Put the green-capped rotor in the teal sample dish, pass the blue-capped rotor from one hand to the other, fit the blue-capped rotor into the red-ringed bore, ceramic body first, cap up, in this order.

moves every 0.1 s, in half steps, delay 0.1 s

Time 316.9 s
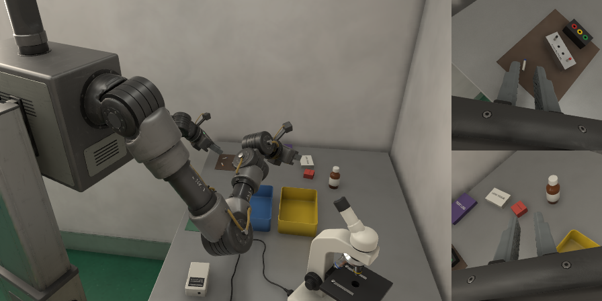C531 R552667525565553555565500424020e493660424 L486697585565571528540500408020e377646551

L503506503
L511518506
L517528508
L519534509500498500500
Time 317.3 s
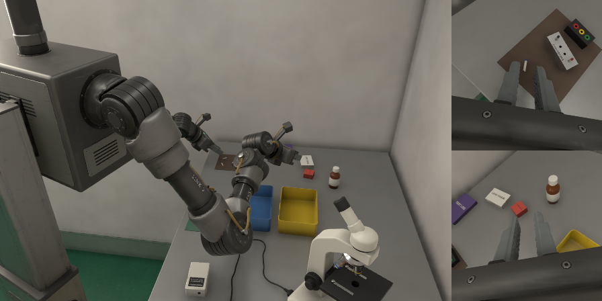C531 R553667525565553555565500424020e493660424 L487698585565571528540500408020e378645551

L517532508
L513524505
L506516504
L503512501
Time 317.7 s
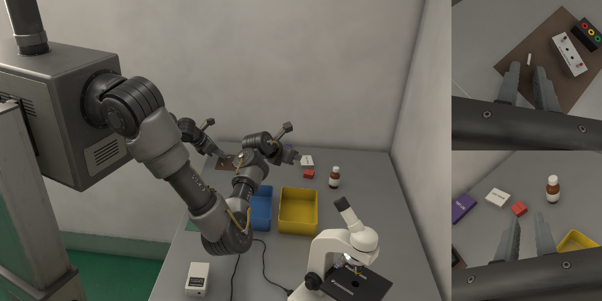C531 R553668525565553555565500424020e493660424 L490704587565571529540500408020e384642549

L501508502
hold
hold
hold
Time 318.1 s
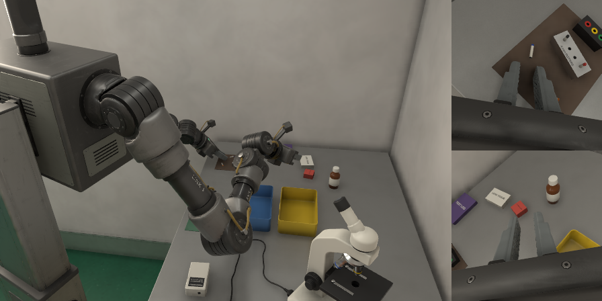C531 R552667525565553555565500424020e493660424 L491705587565571529540500408020e386641548

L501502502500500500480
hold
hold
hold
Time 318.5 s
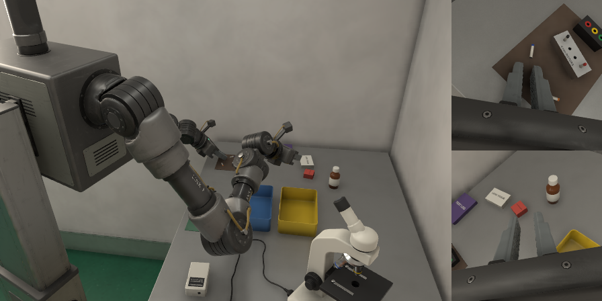C531 R552667525565553555565500424020e493660424 L491705587565571529540500408004e386642548

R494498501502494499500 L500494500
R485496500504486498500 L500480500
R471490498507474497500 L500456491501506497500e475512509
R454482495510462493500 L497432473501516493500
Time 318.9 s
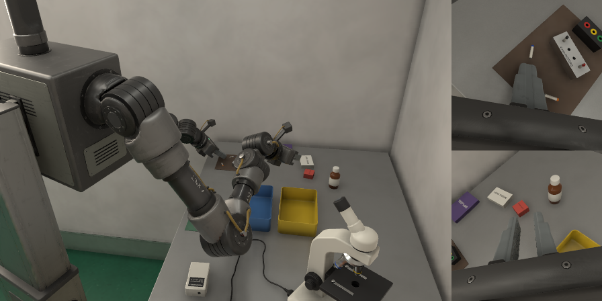C531 R551667525563552558567500426020e492660422 L491704587565571529540500408000e385642549

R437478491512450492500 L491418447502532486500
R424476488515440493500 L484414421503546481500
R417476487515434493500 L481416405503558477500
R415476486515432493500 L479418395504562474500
